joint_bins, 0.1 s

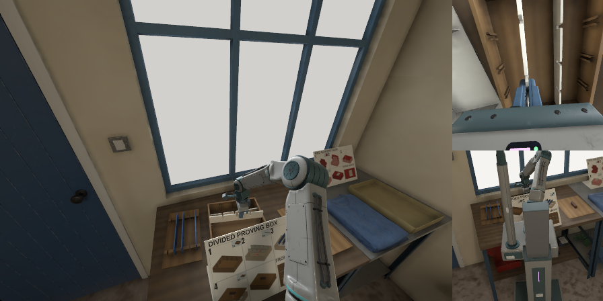R joints 20 49 36 99 -39 46 -61, 589 45 918, -1 -1 -100, 100 10 -1, 4. Torso joints 592. Base. Camera 15 146 1632, 88 -3 -47, -3 -100 0

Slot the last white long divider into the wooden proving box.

129 129 128 128 128 127 126 0 128 128 128 128
